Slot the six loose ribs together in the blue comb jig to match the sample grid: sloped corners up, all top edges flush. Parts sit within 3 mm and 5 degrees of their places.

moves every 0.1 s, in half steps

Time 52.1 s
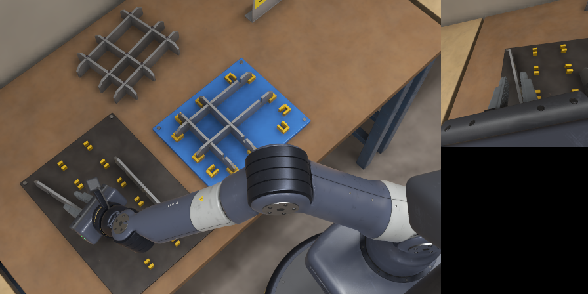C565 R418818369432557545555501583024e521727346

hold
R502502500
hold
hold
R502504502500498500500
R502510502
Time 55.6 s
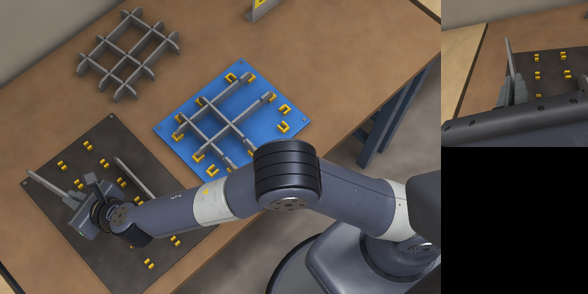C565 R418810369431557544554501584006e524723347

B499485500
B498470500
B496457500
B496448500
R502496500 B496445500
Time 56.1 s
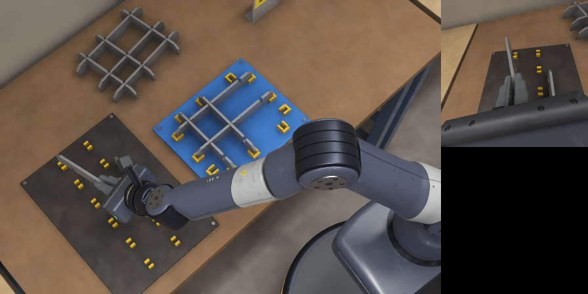C565 R436810379431557544554501584006e540723355

B496447500
B496455500
B497466500
B499481500
hold
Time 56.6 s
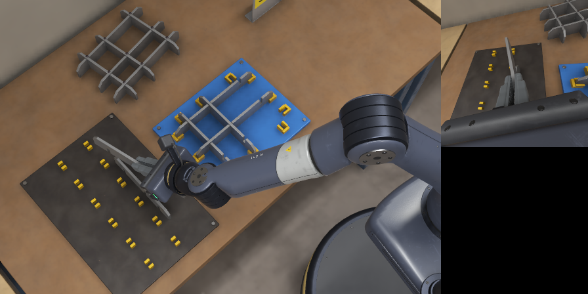C565 R452810389431557544554502584006e558723366

hold
hold
hold
hold
R511492504500494498500
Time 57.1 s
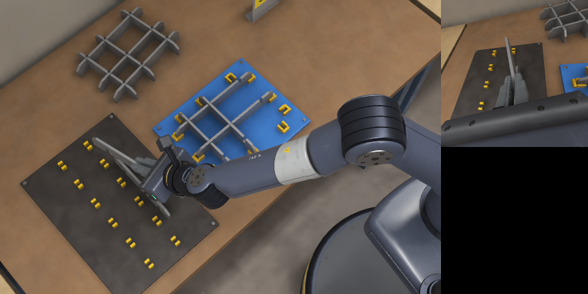C565 R452811388431557543554501584006e558723366

R521490507497488496500
R541488514495476495500
R558492523495466491500
R578494532496454490500
R593498536499444492500
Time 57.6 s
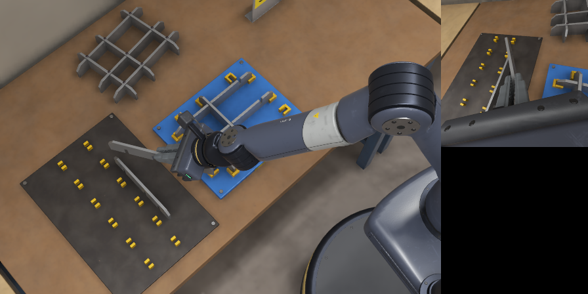C565 R466809394425564518524501597006e569714375

R601500537499440496500
R601498539500440502500
R601496539501438506500
R603496539499438506500
R603496539497440507500
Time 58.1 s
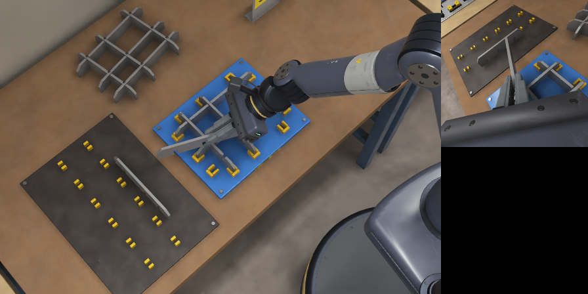C565 R493809405426562474467500594006e582707392

R603494537497442507500
R590496533497448507500
R573498527497458507500
R549506519497472505500
R530512512496484503500
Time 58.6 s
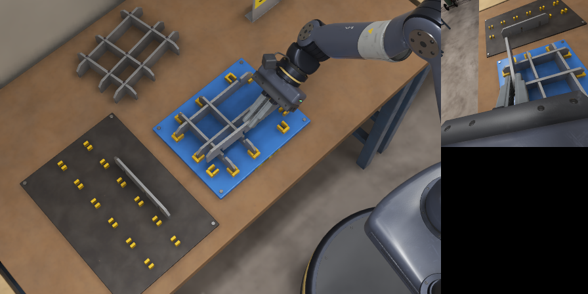C565 R512810413439558446434500575006e587710406

R515516506498492502500
R506514501
R502506500500500500500
hold
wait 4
R502496498
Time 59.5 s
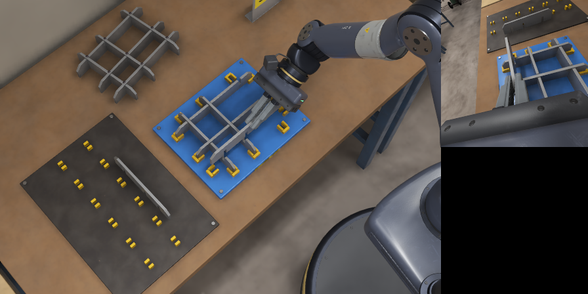C565 R513813413440558445432500574006e586713409

hold
hold
hold
R502500500
R502506500
R502514498
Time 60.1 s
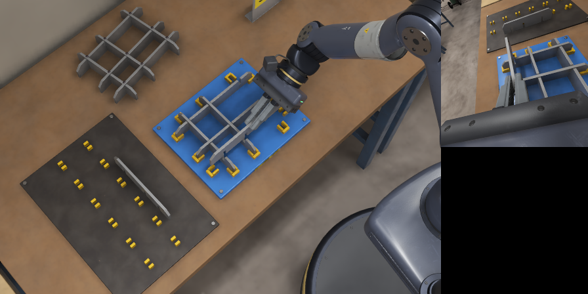C565 R513814413440558445432500574006e585713409

R504520497
R504522499
R502520502
R502520500
R504520499
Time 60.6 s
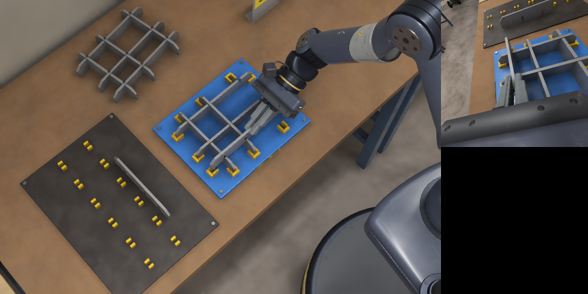C565 R512820413440558445432500574006e582717412

R504518499
R502516500
R502514500
R502510500
hold
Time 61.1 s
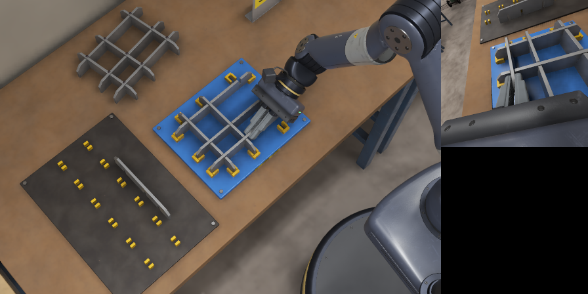C565 R513825413440558445432500573006e580720414

hold
R504500499500500500513
hold
hold
hold
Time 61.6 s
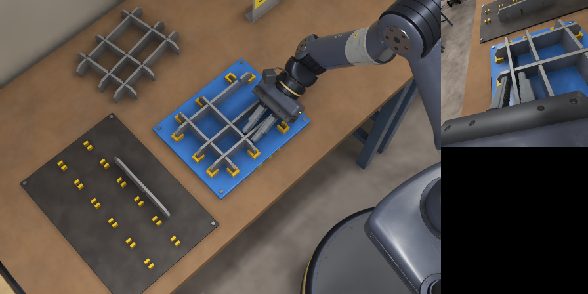C565 R513826413440558445432500573019e580720414

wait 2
R502488500
R502474500
R500462498
R495456497500504500500
R483464493502512498500
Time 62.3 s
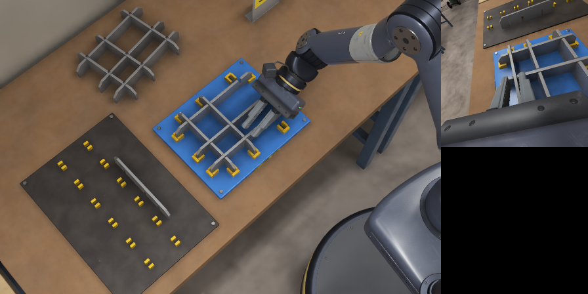C565 R512818413440558445433500574019e583715411

R468476487503522495505
R448488480505534493500
R433498474507546491500
R420502468504556489500
R412502467504562489500
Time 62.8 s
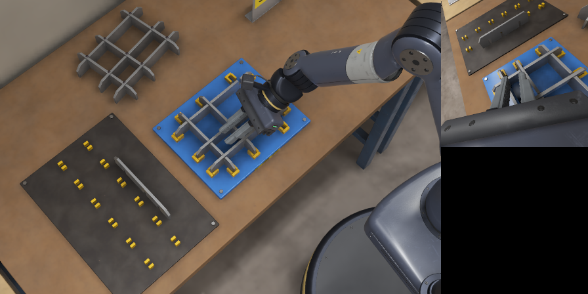C565 R496816407429564471463501593022e581710397

R410500467502566490500
R410500465501568492500
R410500465501566496500
R407498464502566500500
R410496465503566506500
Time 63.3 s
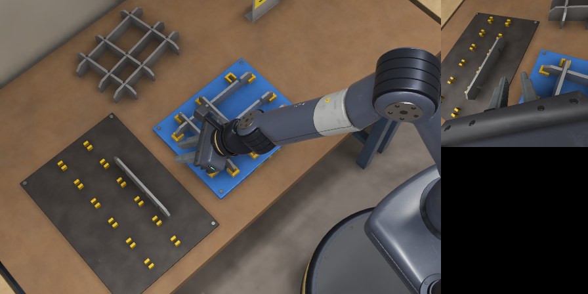C565 R471816397429569516524501597024e569713378

R412494465505566509500
R418492468508560513500
R431494472508550515500
R448502480510538513500
R465510485507528509500
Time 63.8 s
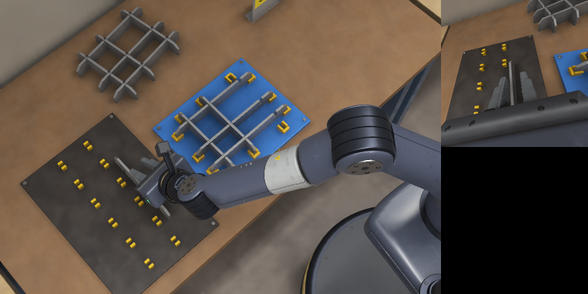C565 R451816388441560554568502573024e554729363

R482514491505516505500
R493514497503506504500
hold
R500502500500500500500
hold
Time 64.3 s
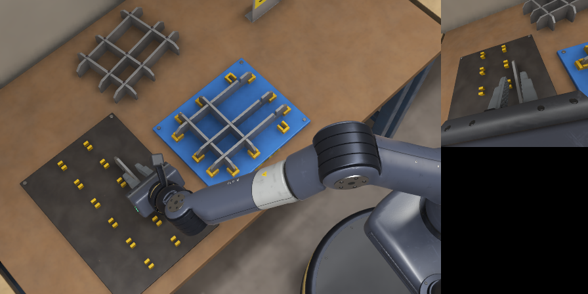C565 R449819387443557559573502568024e550735360

hold
R502504500
R502510502
R502518502
R502522502
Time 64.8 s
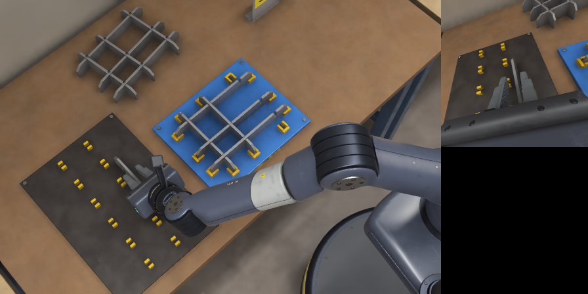C565 R449822387443557559573502568024e549737360

R502522500
R502520500
R502514500
hold
R502500500
